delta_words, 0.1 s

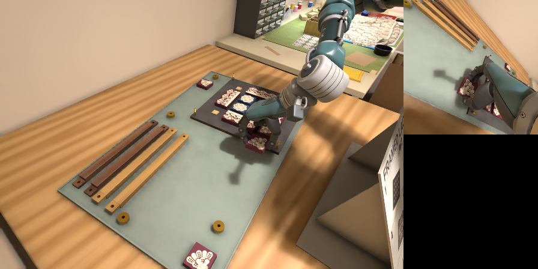R 160 443 481, 6 100 -3, -85 7 52, 44, tips 15 17 124, 24 76 125, 7 76 125, -10 41 57, -22 41 51. Base. Camera 522, 2 66 75, 100 -3 0

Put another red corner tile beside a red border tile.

R up 4 away 61 tipaway 0 close 15t501511499i499494499m500494498r500500500l500499500 B500500500
